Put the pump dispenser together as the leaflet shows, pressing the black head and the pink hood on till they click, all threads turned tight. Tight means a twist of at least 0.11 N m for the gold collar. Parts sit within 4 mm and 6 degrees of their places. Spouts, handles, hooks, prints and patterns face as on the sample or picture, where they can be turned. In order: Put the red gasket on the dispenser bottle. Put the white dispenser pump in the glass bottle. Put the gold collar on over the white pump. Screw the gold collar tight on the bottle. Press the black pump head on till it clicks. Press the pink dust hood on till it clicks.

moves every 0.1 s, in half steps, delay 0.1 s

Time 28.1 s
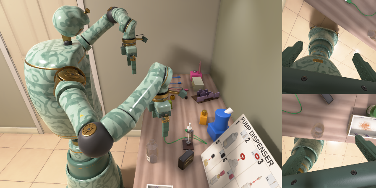C531 R511624393500600500525500403110e465587339 L481598477499600500524500403110e457539546

hold
B501501500
B505504501
B510508501
R502500503 B514512502
B518515503
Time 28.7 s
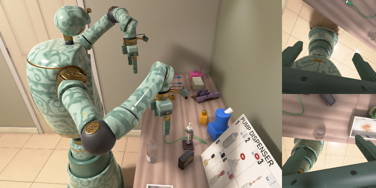C531 R514624397500600500525500403110e468587343 L484598481499600500525500403110e460539550

B522518503
L498498501 B524520503
B525521503
B526522504
B525521504
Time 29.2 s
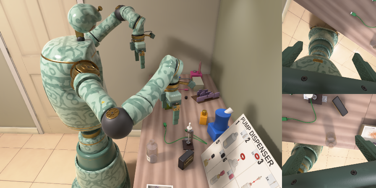C531 R525624412500600500527500404110e480587358 L494598496499600500526500403110e469539565

B524520503
B522518503
B518515502
B514512502
R496498498 B510508501
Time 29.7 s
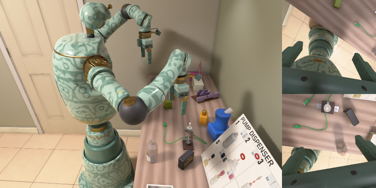C531 R534624426500600500528500404110e489587371 L502598509499600500527500404110e476539577

B505504501
hold
hold
hold
hold
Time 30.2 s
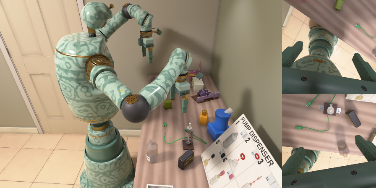C531 R534624427500600500528500404110e490587372 L502598510499600500527500404110e477539578

R501500502500500500492 L500502503
R504508499 L502510509500496500500
R512520499500500500474 L506524518500490500491
R524540499 L515548536500482500500
R537558500500500500474 L521566552500476500486
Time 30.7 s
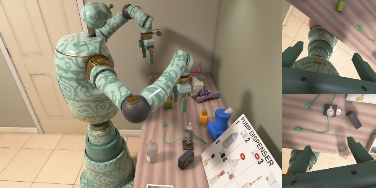C531 R538628427500600500528500404079e491589373 L504604515499600500534500406101e477542582

R544568499 L523578560500472500500
R546570498499500498483 L522582563500472500493
R539562498 L522582563500472500500
R530550497499500498495 L524582565502470499493
R522532499 L524582565502470499500
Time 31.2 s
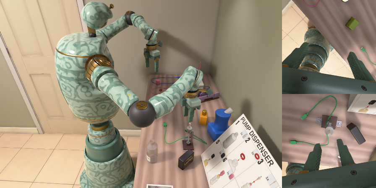C531 R549646426499600500528500404030e495597377 L511627532499600500559501419080e478555594

R512518499 L522582563499470498493e496556538
R506508501 L522582563499470498500e494558535
L524580562502470499493e493552530
L525580564502470499500
L524582562500472500493
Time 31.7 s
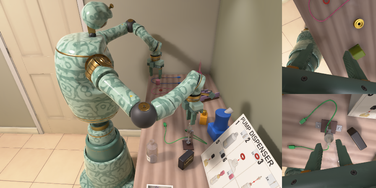C531 R550649426500600500528500404030e496599378 L518650550499600500579501439066e476570603

L524580562500472497500
R497498500 L524582565500470497493
L524580562500470500500
L524580562500472500496
L522572556500476497500
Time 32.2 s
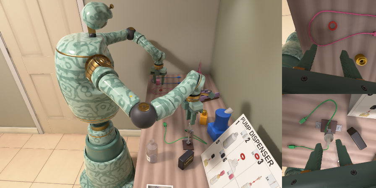C531 R550649426500600500528500404030e496599378 L525673567499600500593501463048e474584607

L518556544500480497500
L512538529502484499500
L508522517502490499500
L503508508
L500502503499500498497
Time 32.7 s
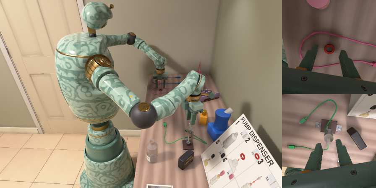C531 R550649426500600500528500404030e496599378 L527683574499600500597501475048e474591606

L500500500499500498497
L500498500500500500500
hold
hold
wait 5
L499502498
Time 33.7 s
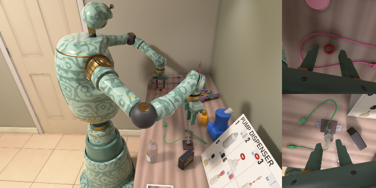C531 R550649426500600500528500404030e496599378 L528683575500600500597500475045e474591607

L500506497
L499510496
L499510496
L500510497
L499510498
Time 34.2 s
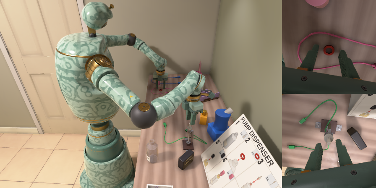C531 R550649426500600500528500404030e496599378 L528686574500600500597500475045e474593606

L499510498
L499510498
L500510500
L500510500
L499510498
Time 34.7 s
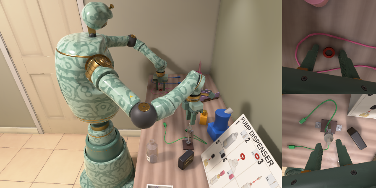C531 R550649426500600500528500404030e496599378 L528689574500600500597500475045e475595605

L500500500
hold
hold
hold
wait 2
L497500500500500500478
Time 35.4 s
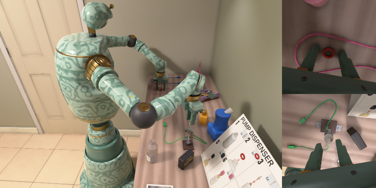C531 R550649426500600500528500404030e496599378 L528689574500600500597500475045e475595605

hold
hold
hold
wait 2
R498510501
R498522501
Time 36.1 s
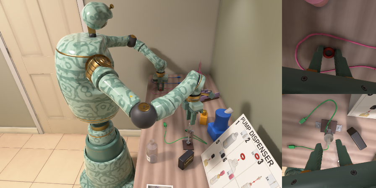C531 R550649426500600500528500404030e496599378 L528689574500600500597500475025e474595605

R498530501
R498530501
R497526500
R499518498
R500508500
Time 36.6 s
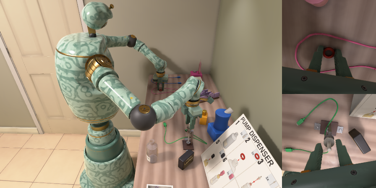C531 R550656426500600500528500404030e495602379 L528689573500600500597500475025e474595605

hold
hold
R498498501500500500477
hold
R500500500
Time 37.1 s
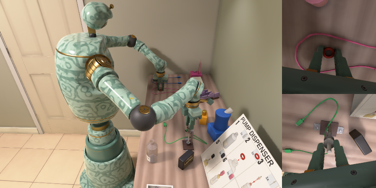C531 R550657426500600500528500404007e495602379 L528689573500600500597500475025e474595605

hold
hold
R499500498500500500497
hold
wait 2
R498486501 L500486500
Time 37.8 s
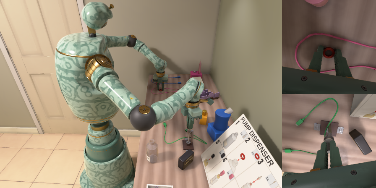C531 R550657426500600500528500404007e495602379 L528689574500600500597500475025e474595605

R498468501 L499470496
R500438500 L502448479500502500500
R500414500 L503434460500506500500
R497402500 L503430440500508500500
R496400505 L503434428500510500500
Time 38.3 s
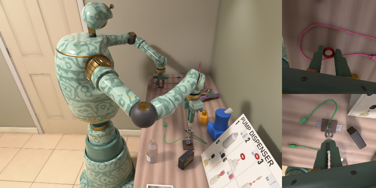C531 R550642426500600500528500404007e497595378 L528677567500600500596500472025e476586604

R495410526502502499500 L504436422500510500500
R490430553 L504438422500510500500
R484458579501504502500 L505448434500508500500
R480482597500506503500 L503458448500508500500
R478492604498506501500 L501470464
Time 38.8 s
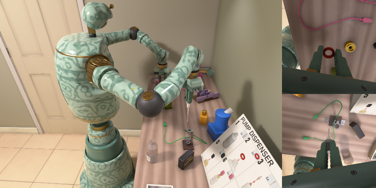C531 R547623440500600500525500403007e506589386 L529661548500600500593500464025e482577595

R478492604500506500500 L500482477498502501500
R478490604502506499500e548496567 L500492490
R479490603502506499500e546496571
R479492603501506502500e543490578
R479492606501506502500e540486583
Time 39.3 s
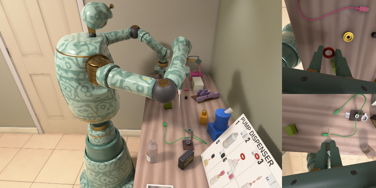C531 R542621465500600499520499402007e517587400 L530657544500600500593500462025e483576593

R479490603e534486585
R480490600502504499500e527486582
R482492589502506499500e520488577
R486494571e512492563
R490496547e507496542
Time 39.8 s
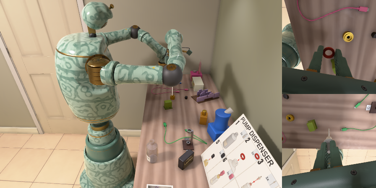C531 R536619495500600499515499401007e526582427 L530658544500600500593500462025e483576594

R493496528503502500500e504498525 L499498498
R495498514
R498498504500500500500
hold
hold
